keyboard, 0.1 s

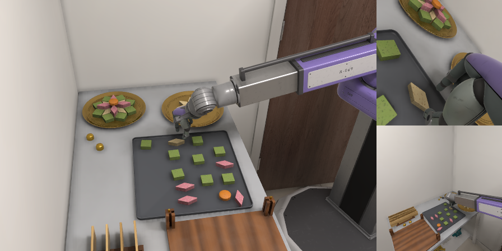R -12 875 1084, 0 100 0, -52 0 85, 17, tips 15 23 122, 15 73 123, 6 36 87, -9 31 78, -18 32 70. Camera 1753, 1 61 79, 100 -2 0

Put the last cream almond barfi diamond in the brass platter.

> s1 x1
